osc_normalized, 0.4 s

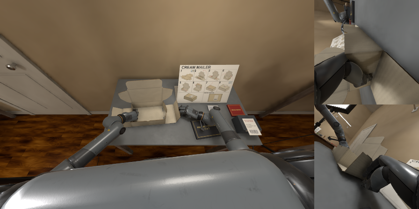R 466 -213 807, 35 65 -67, 37 56 74, 9, tips 16 34 124, 25 58 124, 6 60 125, -14 59 121. L 500 134 803, 72 2 -69, 0 100 3, 0, tips 17 -37 123, 24 -51 125, 6 -51 124, -13 -50 120. Base. Head -6 58. Camera 117 -8 1523, 53 -5 -85, -10 -99 0

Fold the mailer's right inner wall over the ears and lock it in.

[0.006, 0.034, 0.083, -0.061, -0.078, -0.026, 0.54, 0.002, -0.029, 0.001, 0.005, 0.055, -0.001, 0.000, 0.031, 0.000, -0.006, 0.034, 0.000, 0.000, 0.000, 0.000, 0.000, 0.000, 0.000, 0.99, 0.000, 0.000, 0.000, 0.000, 0.000, 0.000, 0.000, 0.000, 0.000, 0.000, 0.000, 0.000, 0.000, 0.000, 0.000, 0.000, 0.000]
